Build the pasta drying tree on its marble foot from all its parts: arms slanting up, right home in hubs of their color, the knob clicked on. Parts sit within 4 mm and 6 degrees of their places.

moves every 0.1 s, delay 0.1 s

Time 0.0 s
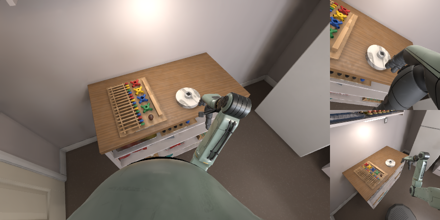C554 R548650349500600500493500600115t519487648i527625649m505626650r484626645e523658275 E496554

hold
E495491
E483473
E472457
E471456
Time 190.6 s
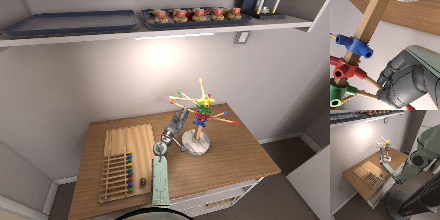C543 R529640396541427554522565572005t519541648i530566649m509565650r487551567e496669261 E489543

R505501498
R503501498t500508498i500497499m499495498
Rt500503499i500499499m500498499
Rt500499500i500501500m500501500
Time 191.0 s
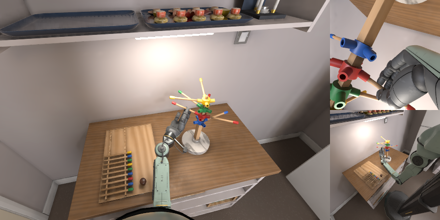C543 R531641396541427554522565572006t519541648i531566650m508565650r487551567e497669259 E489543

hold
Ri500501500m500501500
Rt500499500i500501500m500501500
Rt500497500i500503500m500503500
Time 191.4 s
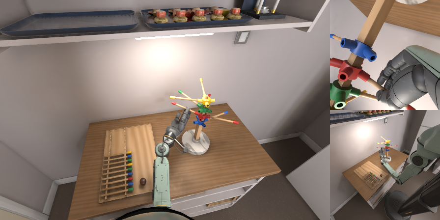C543 R531641396541427554522565572009t519539648i531568650m508567650r487551567e497669259 E489543

Rt500494500i500507500m500508500r500499503
Rt500496500i500507500m500509500r500497507
R498504498t500499500m500506500r500497508
R495509494t500501500r500499507
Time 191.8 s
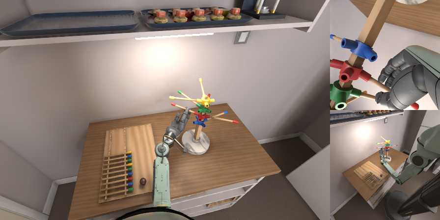C543 R531641395542427554522565572022t519534648i530575649m508576650r487548574e497669259 E489543

R490513490500500502500t500502500r500500505
R486516488501500504500i500501500m500499500r500500504
R481517489503501510500t500504500i500497500m500496500
R476518492504502517500t501502500i500500501m500499500r500500501
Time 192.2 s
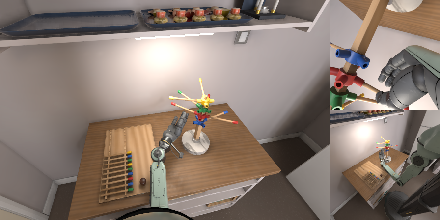C543 R525648390548429552517566574019t519537649i531575650m508575650r487548580e495670255 E489543

R471517495505502522500t500499500i500501500
R469517496505503526500t500502500i500498500m500499500
R468517495504504528500
R467516495503505528500t500499500i501500500m499500500
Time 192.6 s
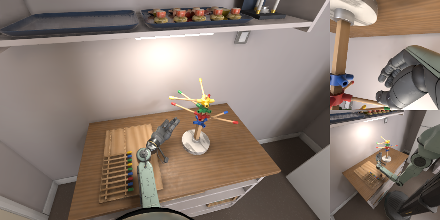C543 R513657387574449545496563578015t520539649i531573650m508573650r487548580e492669258 E489543

R467514495503505528500t500501500i500499500m500499500
R466512494503505528500t500504499i500498499m500498499r500500499
R466511494502506527500t500499500i499500500m501500500r500501500
R466511494501506527500t500499500i499500500m499500500r500501500
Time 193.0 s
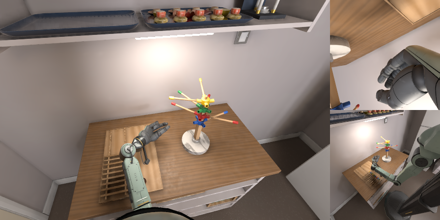C543 R498665384592483536477554581012t520541648i531572649m508572649r487548579e486668264 E489543

R466511493501507528500t500503499i500499500m500498500r500500499
R466510493501507528500t501509498i500496499m500496499r500500496
R465510493501507528500t501511497i500495498m500495498
R465510492500508528500t500497502i500501501m500502501r500500502
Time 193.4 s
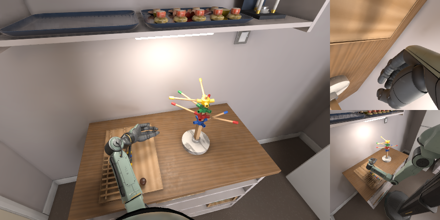C543 R482672381594523527466540585003t520547646i530569649m508569648r487549576e480665270 E489543

R464510492499508527500t499493502
R463510491499508527500
R463509491498509527500m500501500
R463509491497510527500
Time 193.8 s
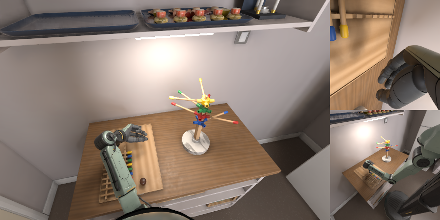C543 R465678376579560515463527589013t519540648i530572650m508572650r487549580e475663274 E489543

R463509490497510527500
R463509490497510527500
R462508490496510527500
R462508490495510526500
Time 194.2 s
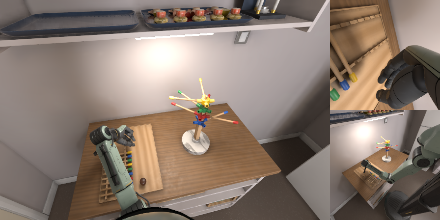C543 R449683371554584503467518593013t519540648i530572650m508572650r487549580e474661277 E489543

R465508491495510525500
R468507492495509523500
R472508492495508520500
R476510493496507517500
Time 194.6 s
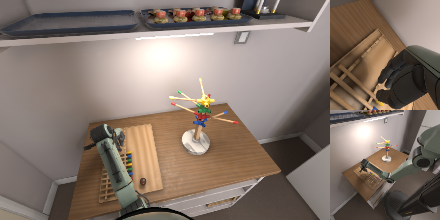C543 R430687366516598489476515596013t519540648i530572650m508572650r487549580e473661278 E489543

R483515496497505512500
R491519498498503507500
R497515499499502504500
hold
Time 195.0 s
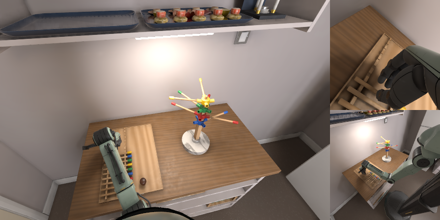C543 R424693364504599485480516597013t519540648i530572650m508572650r487549580e475662276 E489543

R500500500
hold
hold
R500504500
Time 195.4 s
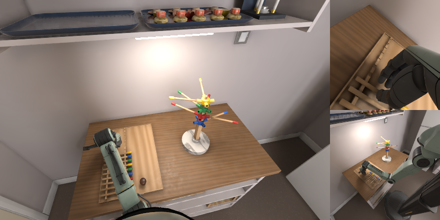C543 R424694364503599485480515597013t519540648i530572650m508572650r487549580e475662276 E489543

R500509499
R500511498
R500509499
R500508500
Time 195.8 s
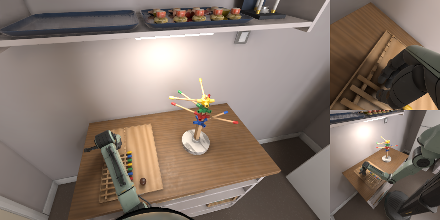C543 R424698364503599485480515597013t519540648i530572650m508572650r487549580e476663274 E489543

R500507500
R500504500
hold
R500502499i500497500m500498500
Ri500495500m500495500
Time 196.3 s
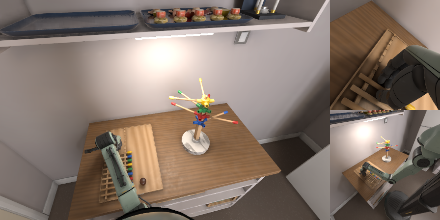C543 R424699364503599485480515597013t519540649i530572650m508572650r487549580e476663274 E489543

Ri500494500
R500502500i500494500m500495500
Ri500494500m500495500
Ri500500499m500495500
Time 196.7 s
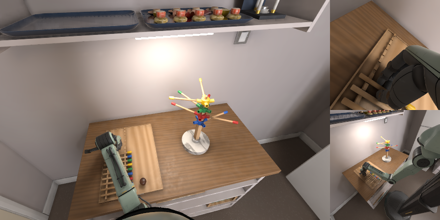C543 R424700364503599485480515597008t519540648i530566650m508567650r487549580e476663274 E489543

Rt501504499i500498499m500500499
Rt501509498i499496498m500499498r500500497
Rt501513496i499494498m499497497r500500496
Rt501512497
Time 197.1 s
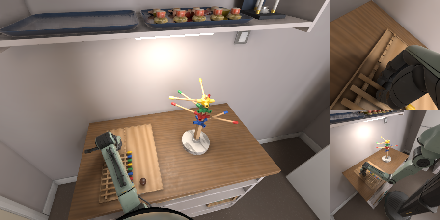C543 R424700364503599485480515597006t519539649i531565650m508566650r487549579e476663274 E489543

Rt501512497i499493498m499495498r500500497
Rr500500497
Rr500500497
Rr500501497
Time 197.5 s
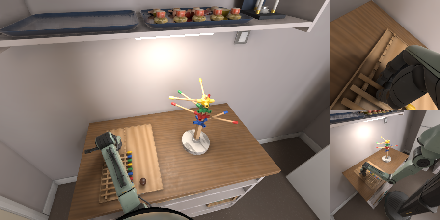C543 R424700364503599485480515597005t519540649i531564650m508565649r487549574e476663274 E489543

Rr500501497
R500501499
R500499499r500501497
R500495500
